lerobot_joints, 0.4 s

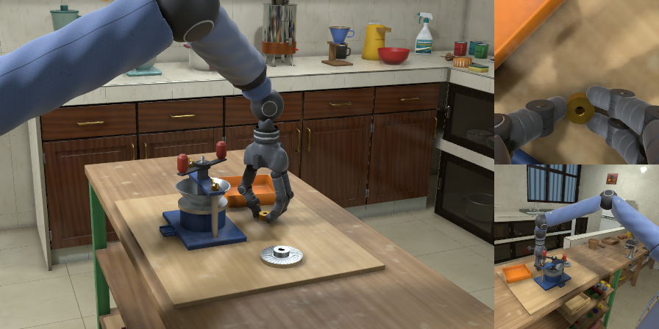R joints 120 12 -131 85 -58 31 -143, 875 -48 34, 0 1 -100, 56 -83 0, 18, tips 0 -20 177, 15 19 178, -15 21 178. Torso joints 549. Base. Camera 207 -1338 616, 41 86 -30, 90 -43 2
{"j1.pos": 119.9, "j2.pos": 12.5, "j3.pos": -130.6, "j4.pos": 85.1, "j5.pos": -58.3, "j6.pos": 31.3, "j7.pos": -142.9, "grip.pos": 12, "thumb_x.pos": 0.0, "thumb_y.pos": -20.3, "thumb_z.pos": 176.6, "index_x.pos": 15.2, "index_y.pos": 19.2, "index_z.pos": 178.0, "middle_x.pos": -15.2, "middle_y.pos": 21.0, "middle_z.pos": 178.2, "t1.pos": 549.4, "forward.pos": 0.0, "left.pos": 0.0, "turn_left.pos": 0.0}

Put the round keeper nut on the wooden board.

{"j1.pos": 119.9, "j2.pos": 12.6, "j3.pos": -130.7, "j4.pos": 85.1, "j5.pos": -58.3, "j6.pos": 31.4, "j7.pos": -142.9, "grip.pos": 13, "thumb_x.pos": 0.0, "thumb_y.pos": -22.2, "thumb_z.pos": 176.6, "index_x.pos": 15.2, "index_y.pos": 20.7, "index_z.pos": 177.9, "middle_x.pos": -15.2, "middle_y.pos": 22.4, "middle_z.pos": 178.1, "t1.pos": 549.1, "forward.pos": 0.0, "left.pos": 0.0, "turn_left.pos": 0.0}
